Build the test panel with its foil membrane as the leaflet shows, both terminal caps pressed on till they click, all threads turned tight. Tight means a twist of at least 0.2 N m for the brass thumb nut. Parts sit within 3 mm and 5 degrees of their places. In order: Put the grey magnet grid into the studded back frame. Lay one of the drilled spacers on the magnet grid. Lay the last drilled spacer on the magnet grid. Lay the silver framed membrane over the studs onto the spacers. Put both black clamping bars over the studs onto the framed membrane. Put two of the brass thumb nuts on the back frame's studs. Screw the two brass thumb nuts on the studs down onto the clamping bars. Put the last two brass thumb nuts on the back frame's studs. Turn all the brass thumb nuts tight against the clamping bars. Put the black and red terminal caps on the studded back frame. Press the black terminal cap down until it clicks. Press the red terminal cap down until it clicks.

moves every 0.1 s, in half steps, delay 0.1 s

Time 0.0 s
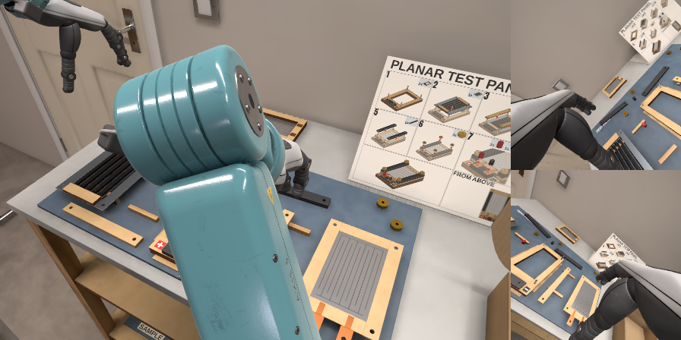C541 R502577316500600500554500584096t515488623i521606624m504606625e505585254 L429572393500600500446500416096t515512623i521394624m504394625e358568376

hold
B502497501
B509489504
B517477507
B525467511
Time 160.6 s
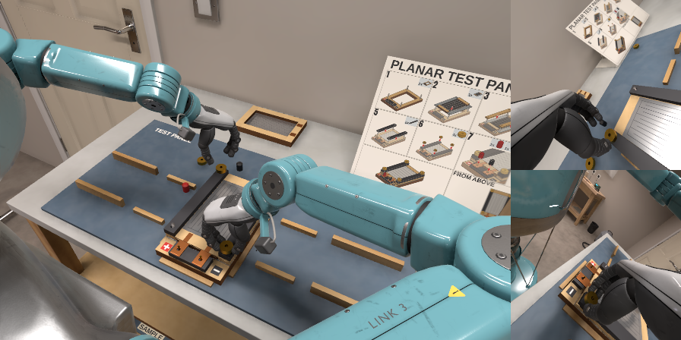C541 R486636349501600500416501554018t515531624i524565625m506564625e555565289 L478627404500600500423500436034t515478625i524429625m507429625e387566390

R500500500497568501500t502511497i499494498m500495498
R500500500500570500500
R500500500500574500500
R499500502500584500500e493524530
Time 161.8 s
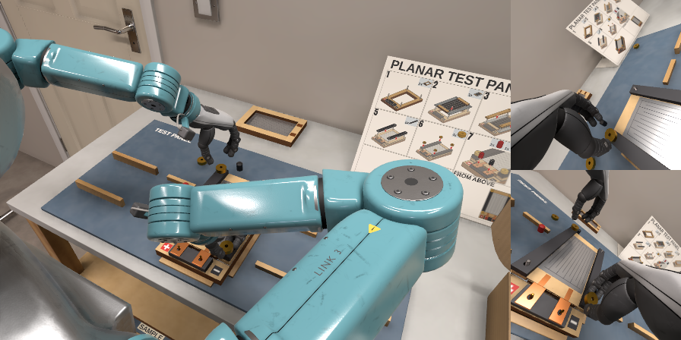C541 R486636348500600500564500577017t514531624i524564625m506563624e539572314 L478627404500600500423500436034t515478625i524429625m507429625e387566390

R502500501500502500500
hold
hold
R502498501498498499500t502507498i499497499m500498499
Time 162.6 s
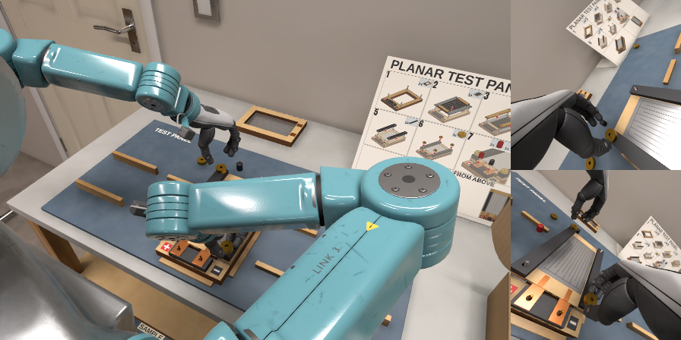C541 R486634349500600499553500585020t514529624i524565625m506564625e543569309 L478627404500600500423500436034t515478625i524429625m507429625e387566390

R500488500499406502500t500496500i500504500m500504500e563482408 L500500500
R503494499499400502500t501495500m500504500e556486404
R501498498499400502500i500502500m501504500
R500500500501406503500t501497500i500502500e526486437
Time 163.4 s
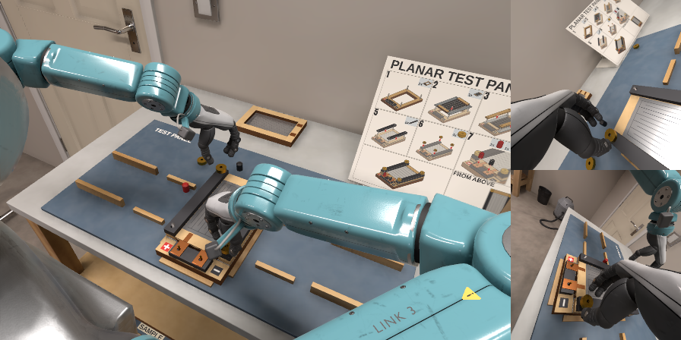C541 R486632348500600498441502580032t515523624i524570626m506571625e555562287 L478627404500600500423500436034t515478625i524429625m507429625e387567390

R499500502502426501500e502550514
R500502500499418502500
R500502500499410502500
R497504501500406500500
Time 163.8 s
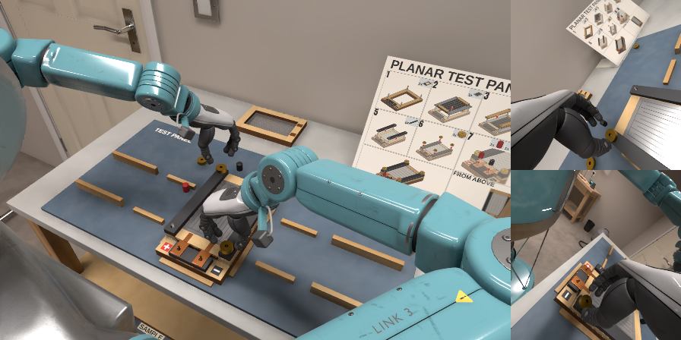C541 R486632349500600499408501539032t515523624i524570626m506571626e555569290 L478626404500600500423500436034t515478625i524429625m507429625e387566390

R497512501502412501500
R498522499502432501500
R499524497500458500500e478514534
R500514500500480500500e487502518
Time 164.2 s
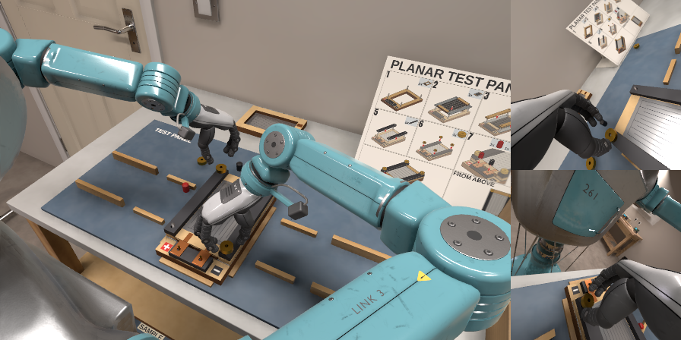C541 R486634349500600500402499480032t515523624i524570626m506571626e550577301 L478627404500600500423500436034t515478625i524429625m507429625e387566390

hold
hold
hold
R501500498501502498500t500504501i500494500m500495500
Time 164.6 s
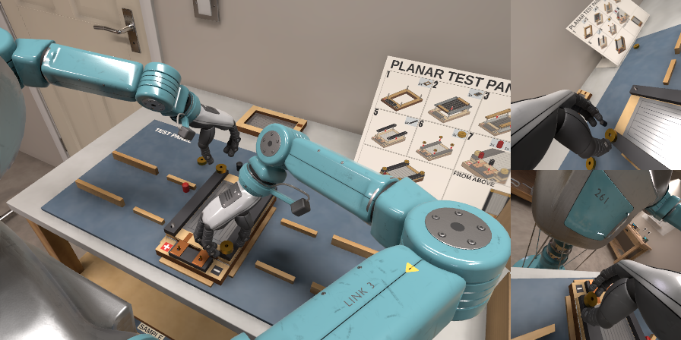C541 R486636349499600499404499471032t515523624i524570626m506571626e548577303 L478627404500600500423500436034t515478625i524429625m507429625e387566390

R503500499501504498500t500510501
R502500501500508500500t500505500i500494500m500494500
R502500501500512500500t500506500i500495500m500494500
R500500500500522500500t500503499i500498499m500499499
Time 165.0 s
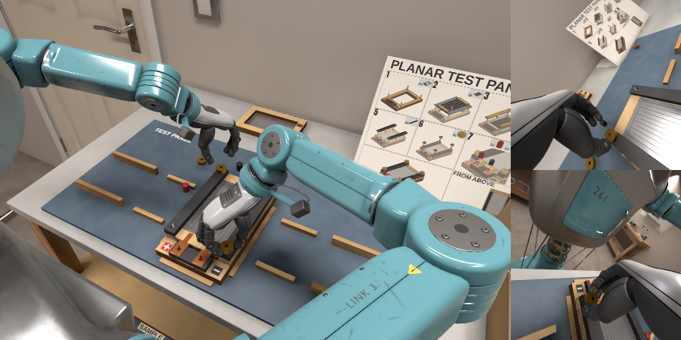C541 R486636349500600500403500475021t515529625i524565626m506565626e549577302 L478627404500600500423500436034t515478625i524429625m507429625e387566390

R502500501500538500500t501510497i499495498m500497498
R502502501500564500500t502517494i498492497m500493496e527484455
R502500501500584500500t503523492i498488496m499489496
R501498503500588500500t504522492i497487496m499489496
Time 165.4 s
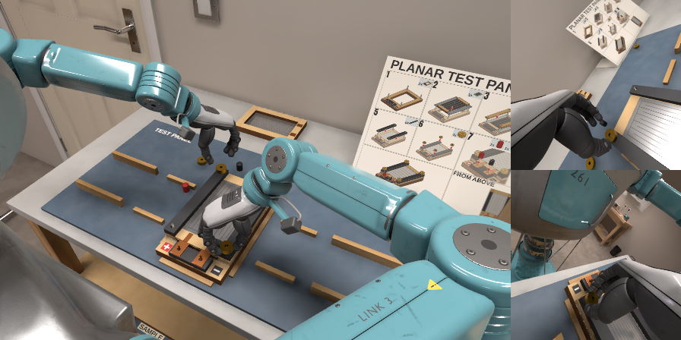C541 R486636348501600499402501518016t512533624i526563625m506565625e554574293 L478627404500600500423500436034t515478625i524429625m507429625e387567390

R500498504502582501500e513454462
R502498505503578499500t508521492m500487495
R502498505501576498500e506480481
R502498505500574500500t511520493i496491497e509528484
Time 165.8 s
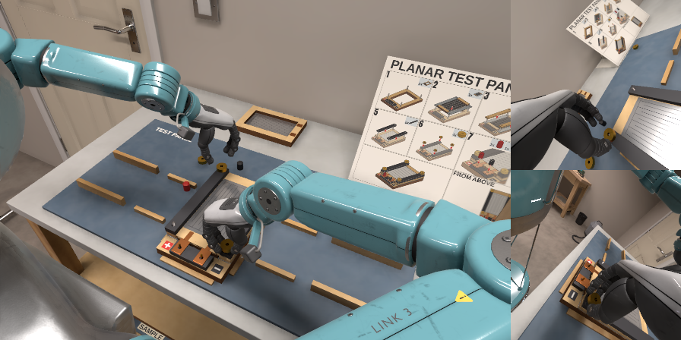C541 R486636348501600498426502567012t513536623i525558624m505568626e555567287 L478626404500600500423500436034t515478625i524429625m507429625e387566390

R504500506500580500500t507517494m500484494e509564491
R505500504501592498500t502518494m499482493
R508500506503580499500
R511500505503546499500t497513495m499485495
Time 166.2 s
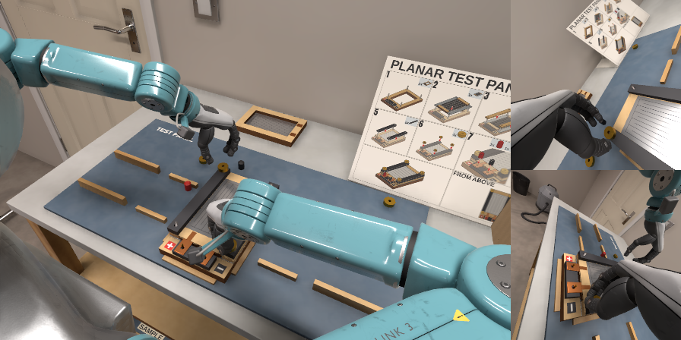C541 R485636349499600499473501596000t519545621i522555623m506563625e556577289 L478626404500600500423500436034t515478625i524429625m507429625e387566390

Rt498508497m499490496
Rt498504498i500497499m500496498
Rt497500500i500498500m500497499
Rt497499500i500499500m500498499 Lt500499500
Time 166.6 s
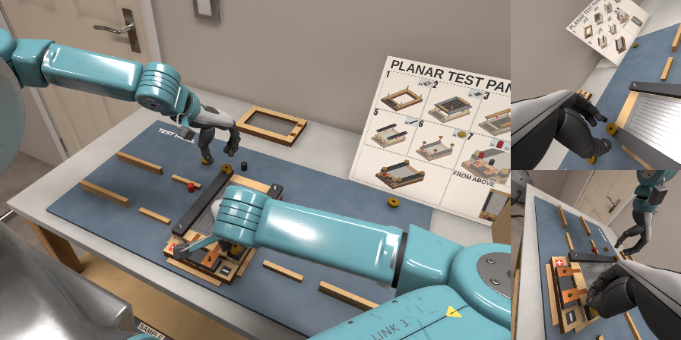C541 R486636349499600500480500598000t519545621i523556624m506559624e555578289 L478627404500600500423500436034t515478625i524429625m507429625e387566390

R503496497t497495502i500502501m500501500 L500496500i500501500
R503494499t497486503i501509501m500506501 L500492500t500499500
R503486499t497481503i501513501m500509501 L500484500
R503478499t497482502i501511501m500509501 L500478500
